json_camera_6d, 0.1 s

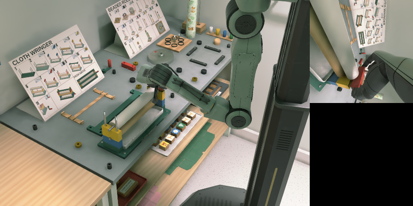R 1 -87 1683, 39 18 90, -84 -34 43, 51, tips 19 8 148, 20 103 150, 8 54 76, -13 51 68. Base. Camera 1119, 0 -79 -62
{"arm": {"position": [0.001, -0.087, 1.683], "rotation": [-0.383, 0.924, -0.017, -0.837, -0.339, 0.429], "gripper": 0.051, "thumb": [0.019, 0.008, 0.148], "index": [0.020, 0.103, 0.150], "middle": [0.008, 0.054, 0.076], "ring": [-0.013, 0.051, 0.068]}, "base": [0.000, 0.000, 0.000]}

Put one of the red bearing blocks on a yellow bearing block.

{"arm": {"position": [0.001, -0.080, 1.689], "rotation": [-0.383, 0.923, -0.019, -0.839, -0.339, 0.426], "gripper": 0.036, "thumb": [0.020, 0.026, 0.147], "index": [0.020, 0.086, 0.150], "middle": [0.008, 0.054, 0.076], "ring": [-0.013, 0.050, 0.068]}, "base": [0.000, 0.000, 0.000]}
